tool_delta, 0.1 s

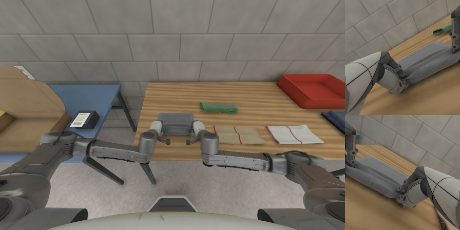R 119 618 404, -14 95 29, 2 -29 96, 4, tips 16 36 135, 26 54 136, 6 59 135, -12 53 131. L -64 620 408, 15 95 29, 0 29 -96, 4, tips 16 -34 134, 26 -54 136, 10 -56 136, -12 -54 132. Base. Head 0 49. Camera 645, 0 75 66, 100 0 0

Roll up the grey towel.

R499501498508500500496t505540482i493479490m499489495r500496498 L499500498492500500496t505462483i494522489m496514493r500503499 B500500500
